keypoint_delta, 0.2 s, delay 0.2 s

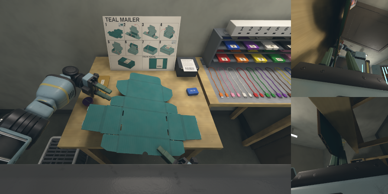R 57 514 142, -72 -18 67, -24 97 1, 3. L -174 454 374, 89 21 -41, 23 -97 0, 42. Base. Head 0 52. Camera 1381, 0 78 62, 100 0 0

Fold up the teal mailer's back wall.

R500501500500503499502494499 L576519500490542499508464499 B500500500 E501500
